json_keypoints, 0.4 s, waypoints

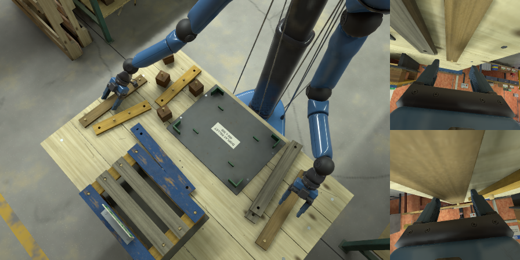R 652 -547 18, 76 -12 -64, 16 99 0, 73. L 562 422 82, 76 0 -64, -1 100 -1, 73. Base. Camera 944 223 1328, -31 -24 -92, -61 79 0
{"right": {"points": [560.4, -531.9, 94.7, 644.4, -592.7, 18.5, 659.3, -500.8, 18.4]}, "left": {"points": [469.8, 421.4, 159.7, 561.0, 468.3, 82.0, 562.0, 375.3, 82.7]}, "base": [0.0, 0.0, 0.000]}

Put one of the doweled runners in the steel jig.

{"right": {"points": [560.2, -531.2, 89.8, 643.9, -591.9, 13.2, 658.8, -500.1, 13.2]}, "left": {"points": [469.9, 421.3, 159.9, 561.1, 468.3, 82.1, 562.1, 375.3, 82.8]}, "base": [-0.1, 0.1, 0.000]}
